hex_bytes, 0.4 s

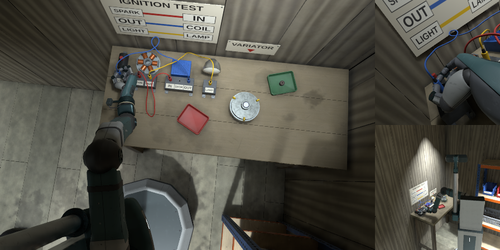R -297 1159 433, -65 27 71, 73 -2 68, 0, tips 18 36 105, 19 56 107, 6 45 63. Base. Camera 1222, -1 98 17, 100 1 0

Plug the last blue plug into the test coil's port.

79E80381F800800800FFF800800800800800800800800800800800800
